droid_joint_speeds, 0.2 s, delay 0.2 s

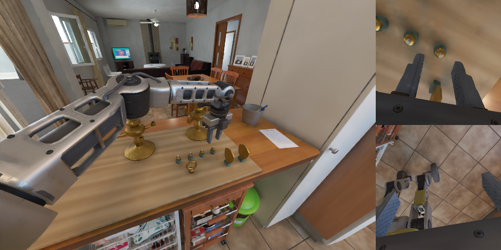R joints 121 72 -96 119 -70 105 -130, 340 -300 217, 0 0 -100, 0 -100 0, 110. L joints 100 10 -107 57 -76 84 96, 568 79 97, 3 5 -100, 78 -62 -1, 38. Torso joints 472. Base. Head 20 31. Camera 124 31 429, 80 30 -52, 35 -94 0

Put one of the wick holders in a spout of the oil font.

[0.00, 0.00, 0.00, -0.01, 0.00, 0.00, 0.00, 0.00, -0.01, -0.01, 0.00, -0.02, 0.00, -0.01, 0.01, 0.65, 0.000, 0.000, 0.000, 0.00, 0.00, 0.00]
